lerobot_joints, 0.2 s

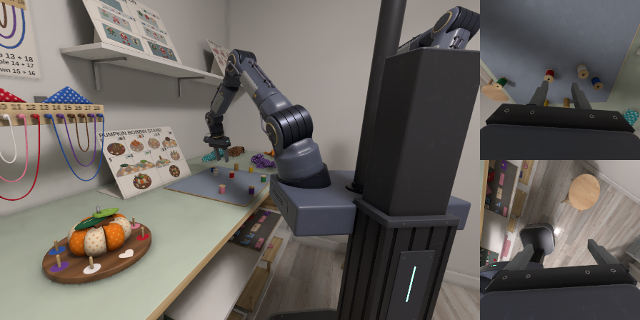R joints 9 7 -2 88 -20 82 -8, 408 -368 372, 0 0 -100, 0 -100 0, 110. L joints 10 45 -25 80 21 46 97, 548 379 115, 18 -20 -96, 68 73 -2, 46. Torso joints 576. Base. Camera -573 421 378, 97 -12 -23, -11 -99 3
{"right_j1.pos": 8.7, "right_j2.pos": 6.9, "right_j3.pos": -2.0, "right_j4.pos": 87.9, "right_j5.pos": -19.7, "right_j6.pos": 81.8, "right_j7.pos": -8.5, "right_grip.pos": 100, "left_j1.pos": 9.7, "left_j2.pos": 44.9, "left_j3.pos": -24.9, "left_j4.pos": 80.2, "left_j5.pos": 20.6, "left_j6.pos": 45.8, "left_j7.pos": 96.5, "left_grip.pos": 42, "t1.pos": 576.2, "forward.pos": 0.0, "left.pos": 0.0, "turn_left.pos": 0.0}

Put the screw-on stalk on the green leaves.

{"right_j1.pos": 8.8, "right_j2.pos": 6.9, "right_j3.pos": -2.0, "right_j4.pos": 87.9, "right_j5.pos": -19.7, "right_j6.pos": 81.8, "right_j7.pos": -8.5, "right_grip.pos": 100, "left_j1.pos": 7.8, "left_j2.pos": 51.3, "left_j3.pos": -23.6, "left_j4.pos": 71.2, "left_j5.pos": 21.8, "left_j6.pos": 47.7, "left_j7.pos": 100.1, "left_grip.pos": 42, "t1.pos": 576.2, "forward.pos": 0.0, "left.pos": 0.1, "turn_left.pos": 0.0}
